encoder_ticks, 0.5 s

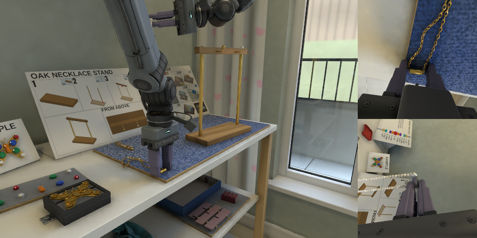R joints -55 29 -55 115 37 32 81, 105 -39 1210, 91 39 -14, 13 5 99, 9. L joints 6 20 -97 68 -5 -47 73, 54 87 821, 0 0 -100, -45 -89 0, 38. Torso joints 782. Base. Camera -101 678 1108, 17 -96 -24, -98 -18 0
1423,2379,1421,3356,2472,2417,2973,9,2115,2275,950,2820,1986,1513,2883,38,782,0,0,2048

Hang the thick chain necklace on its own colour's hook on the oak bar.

1423,2379,1421,3356,2472,2417,2973,0,2116,2274,950,2820,1986,1513,2883,18,782,0,0,2048
